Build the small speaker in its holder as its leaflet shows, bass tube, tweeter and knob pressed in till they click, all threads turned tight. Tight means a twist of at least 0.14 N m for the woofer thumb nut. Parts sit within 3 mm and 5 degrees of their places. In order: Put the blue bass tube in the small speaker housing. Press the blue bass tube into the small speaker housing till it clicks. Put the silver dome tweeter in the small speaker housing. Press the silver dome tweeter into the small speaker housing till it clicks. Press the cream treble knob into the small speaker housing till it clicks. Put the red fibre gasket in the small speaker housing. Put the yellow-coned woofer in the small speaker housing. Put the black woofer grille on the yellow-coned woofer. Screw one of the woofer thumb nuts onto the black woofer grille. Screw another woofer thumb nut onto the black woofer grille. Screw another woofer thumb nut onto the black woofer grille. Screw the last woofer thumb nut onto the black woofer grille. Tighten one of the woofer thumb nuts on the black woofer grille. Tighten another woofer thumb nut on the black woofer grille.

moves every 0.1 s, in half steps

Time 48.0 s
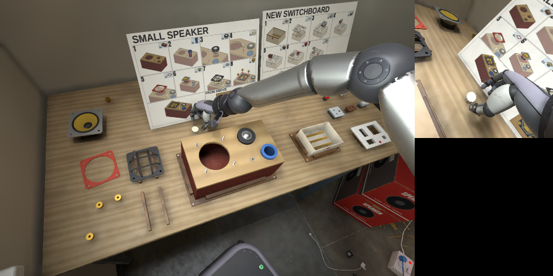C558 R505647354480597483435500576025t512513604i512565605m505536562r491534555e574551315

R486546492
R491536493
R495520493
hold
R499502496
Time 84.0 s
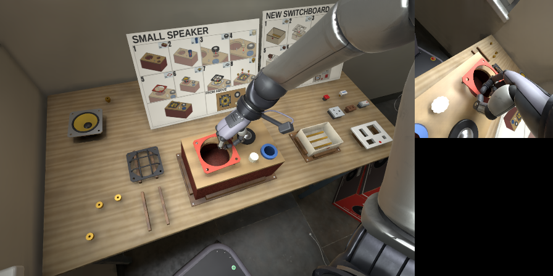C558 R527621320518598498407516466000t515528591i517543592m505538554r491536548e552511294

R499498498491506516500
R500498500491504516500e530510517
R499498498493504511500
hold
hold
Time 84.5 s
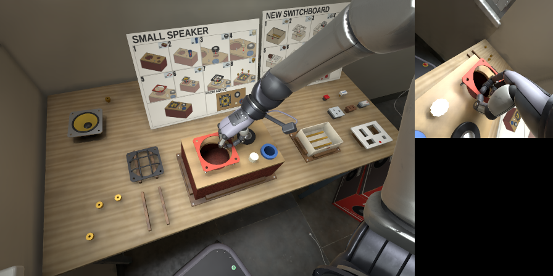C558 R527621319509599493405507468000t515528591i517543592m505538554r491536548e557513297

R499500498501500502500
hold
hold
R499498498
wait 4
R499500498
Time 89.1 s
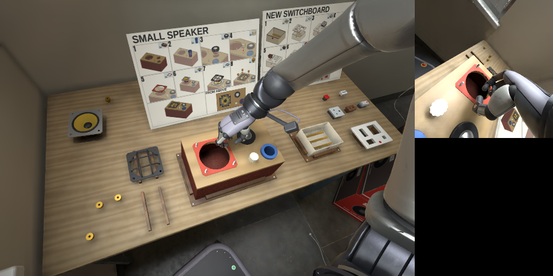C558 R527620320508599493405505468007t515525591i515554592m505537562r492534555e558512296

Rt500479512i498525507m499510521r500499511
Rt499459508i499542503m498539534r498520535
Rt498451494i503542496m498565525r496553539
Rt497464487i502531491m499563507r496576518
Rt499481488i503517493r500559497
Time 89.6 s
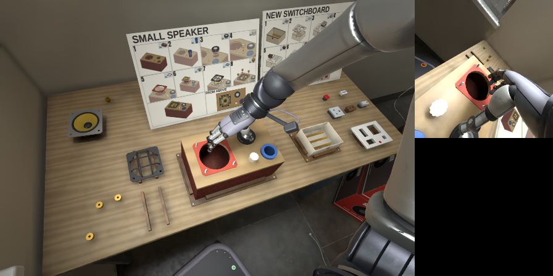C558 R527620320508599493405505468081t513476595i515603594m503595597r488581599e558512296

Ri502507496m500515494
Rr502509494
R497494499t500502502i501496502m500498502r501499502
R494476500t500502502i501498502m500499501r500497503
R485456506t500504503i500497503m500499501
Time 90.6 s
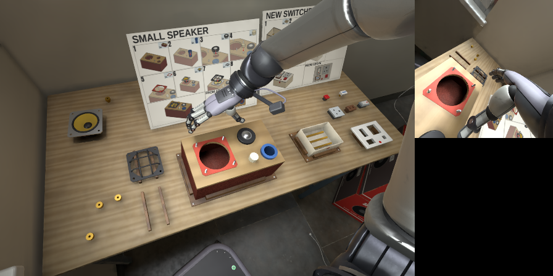C558 R514609327505600494403504477081t513473592i517606593m503607593r490607591e551509292

R387492565507528506500t500499500i501500500m500500501
R387496565507528506500t500501501i500499501m500500501e440532518
R387498563507528508500t500498499i500501499e437536514
R389500562507528508500
R394500558507526508500
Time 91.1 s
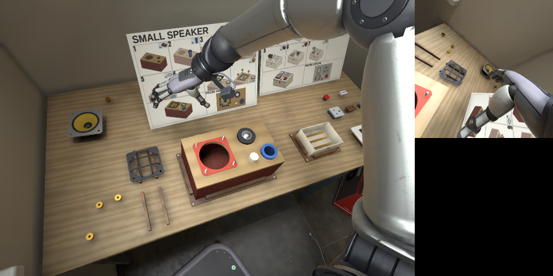C558 R491608341500600497400500497081t513473593i518605593m503607594r490607591e539516295

R412500549506520504500i500501500
R431498538504514505500
R458498524
R478498510
hold
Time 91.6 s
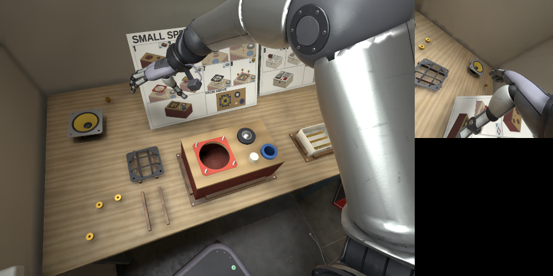C558 R477608348498600500400498507081t513472593i518606593m503607594r490607591e532522297

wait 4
R501498497
R503498497
hold
R501498497
hold
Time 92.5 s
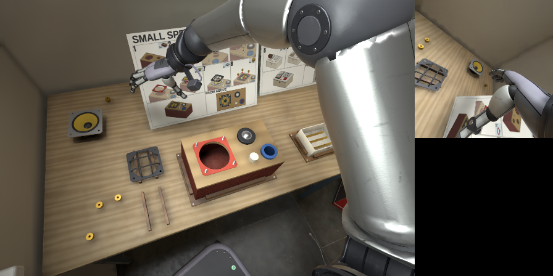C558 R478608348497600500400497507081t513472593i518606593m503607594r490607591e532522297

hold
B503499504
B512498517
B524496535
B535495550
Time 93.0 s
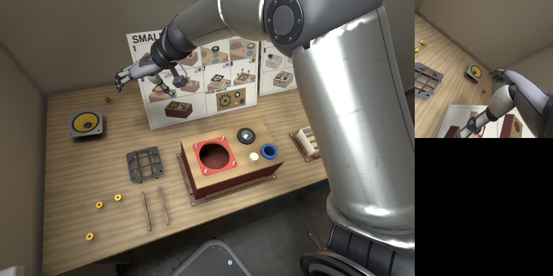C558 R465607349497600500400497500081t513472593i518606593m503607594r490607591e525522301

B543494560
B546494564
B544494562
B538495554
B529496541
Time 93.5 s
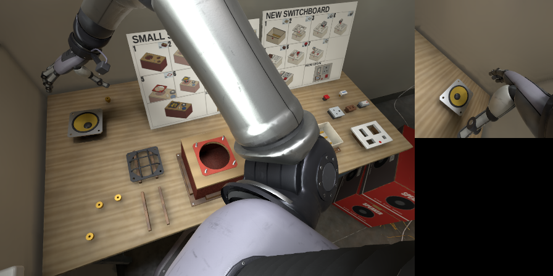C558 R423608349498600499403498478081t513472593i518606593m503607594r490607591e493522314

B516498524
hold
hold
hold
hold
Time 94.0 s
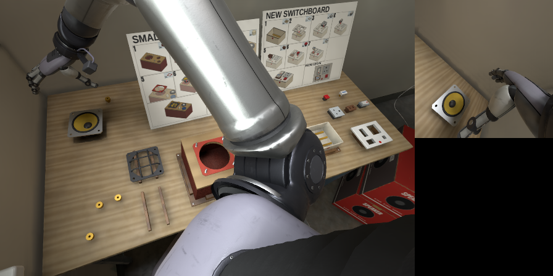C558 R420607347497600499403497475081t513472593i518606593m503607594r490607591e487522315

hold
hold
hold
hold
R501518497
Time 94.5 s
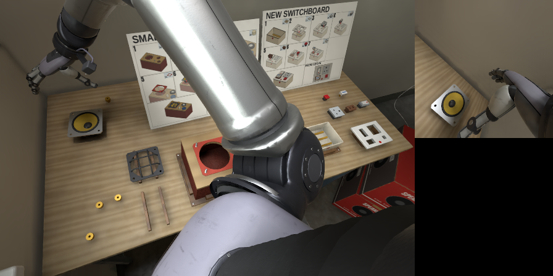C558 R419608347497600499403497475081t513472593i518606593m503607594r490607591e487522315

R499542498
R500572500
R501590502
R500602500
R500602500500502500500e485564535
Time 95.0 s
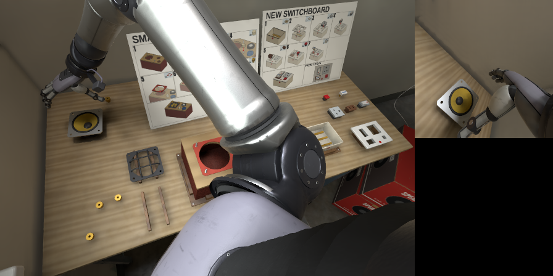C558 R419624348498600499403497475081t513472593i518606593m503607594r490607591e485530321

R500588500e486558526
R502568499
R499542498
hold
hold
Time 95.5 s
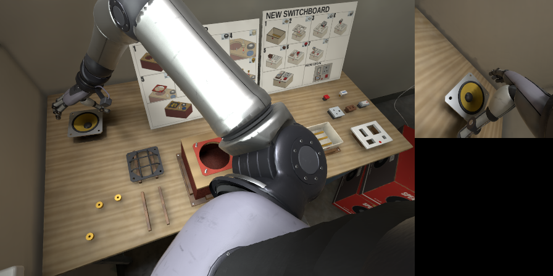C558 R419635348498600499403498476081t513472593i518606593m503607594r490607591e483539325

hold
R501498497
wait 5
R496514495
R491532493503500501500
R491548493
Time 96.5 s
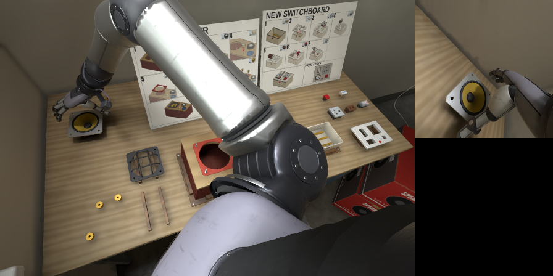C558 R418639348497600499403497476081t513472593i518606593m503607594r490607591e483541326

R491552493
R496546495
R499536496
R499522496
hold
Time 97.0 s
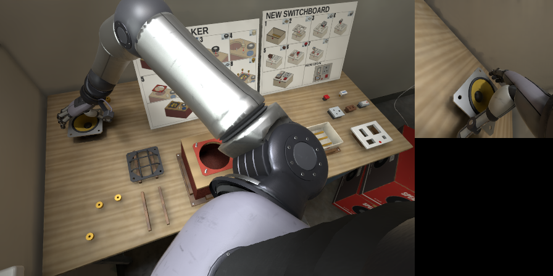C558 R417647347497600500403497476081t513472593i518606593m503607594r490607591e481548328

hold
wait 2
Rt500505503i500494504m500495504r500495504
hold
Rt500504503i500494504m500495504r500495504
Ri500495503m500495503r500494504
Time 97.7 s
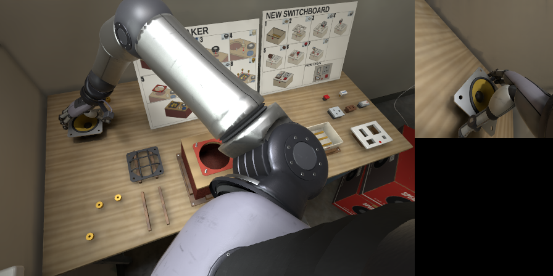C558 R417647347497600500403497476081t513476595i518601597m503602598r490602595e481549328

Rt500501501i500496503m500494503r500494504
Rt500502501i500501499m500495503r500494503
Rt500503502m500495503r500499500
Rt500504503m500501500r500501499
Rt500504503
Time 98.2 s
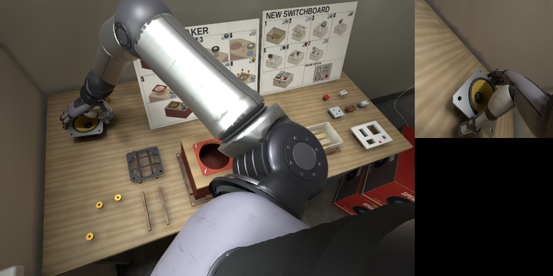C558 R417647347497600500403497476081t513480598i518600597m503597602r490598598e481549328

Rt500504502i500502499m500501499
hold
Rt500503502
hold
Rt500503501
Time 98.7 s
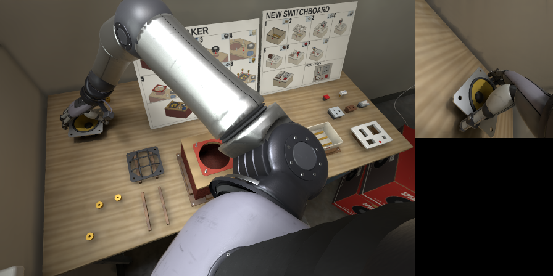C558 R417647347497600500403497476081t512484601i518602596m503598601r490598597e481549328

Rt500508503i500498501m500498501
Rt500520505i500492504m500494502r500498501
Rt501531505i499486506m500491502r500496501
Rt501534503i499486505m500488502r500495502
Rt500532503m501487502r500494502
Ri500486504
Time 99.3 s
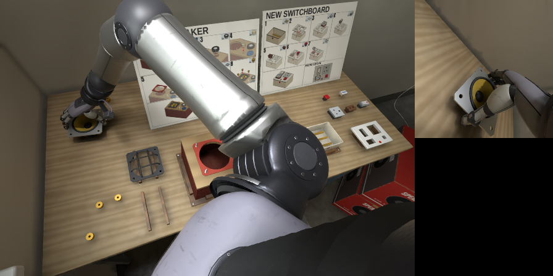C558 R417647347497600500403497476081t513491603i517599598m503598601r489598597e481549328

Rt499529503i500486505r501494502
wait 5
R499498496
Rt498529504i501486505
hold
hold
hold
R499484498
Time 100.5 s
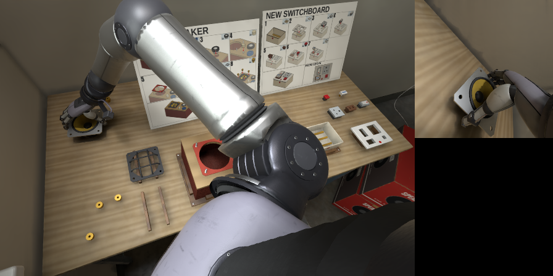C558 R417647347497600500403497476081t512490603i518598598m503597601r490598597e481549328

R499468498
R499438498
R501410496e506432475
R503388497500498500500t502520500i499493502m500496501r500500501e508420465
R501370497500496500500t503517496i499488504m500491503r500501500e511412455
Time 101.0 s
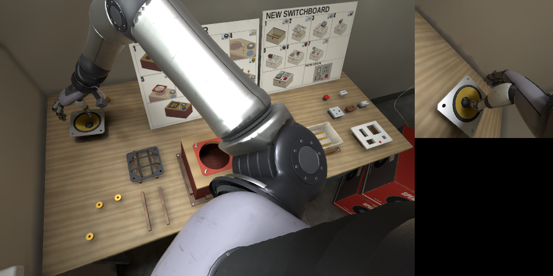C558 R417632347497600500403497475051t512522606i518584603m504586603r490594599e482539324

R505364496t501475497i500504500m500498502r500503499e517414453
R505398496t500469499i500489502m500492502r500498502
Rt499480499i500493500
Rt500496498i500492501
R500494500t500500499i500495500m499495500r499495502
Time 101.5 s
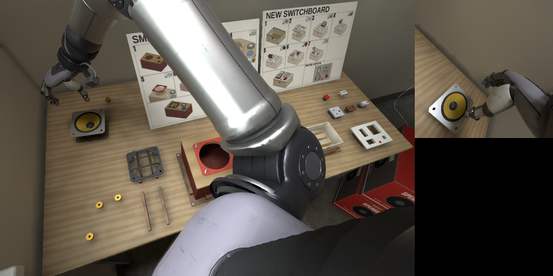C558 R417616347497600500403497474062t513501605i518574605m504577606r490592601e485527318

R500498500500498500500t500502499i500494500m499495499r499495501
Rt500504500i500495500m500495500r500495501
Ri500495500m500495500r500494500
Rt500505500i500495500m500495500r500495500
Rt500505500i500495500m500495500r500495500
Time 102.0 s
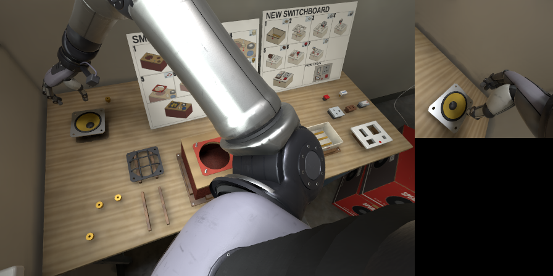C558 R417616347497600500404497473049t513506605i517566605m503569605r489583602e485528318

Ri500495500m500495500r500495500
Rt500504500i500495500m500495500r500495500
Rt500504500i500495500m500495500r500495500
Rt500504500i500495500m500495500r500495500
Rt500504500i500495500m500495500r500495500
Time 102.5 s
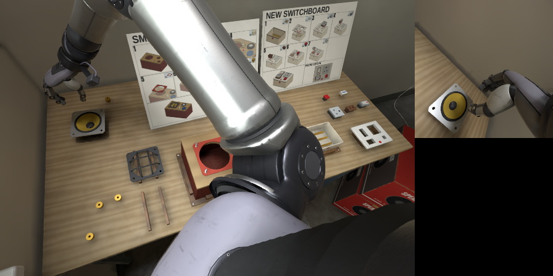C558 R417616347497600500404497473035t513512605i517558605m503561605r489576602e485528318

Rt500504500i500495500m500495500r500495500
Rt500504500i500495500m500495500r500495500
Rt500504500i500495500m500495500r500495500
Rt500504500i500495500m500495500r500495500
Rt500505500i500495500m500495500r500495500
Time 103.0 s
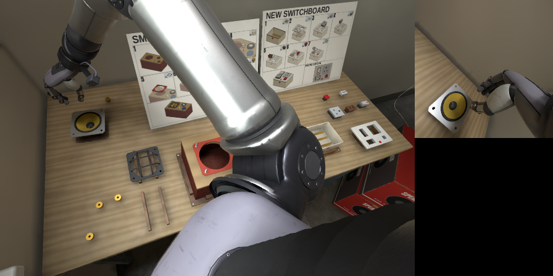C558 R417616347497600500404497473022t513518605i517550605m503553605r490568602e485528319

Rt500505500i500495500m500495500r500495500
Rt500505500i500494500m500495500r500495500
Rt500505500i500494500m500495500r500495500
Rt500505500i500495500m500494500r500495500
Rt500505500m500494500r500495500
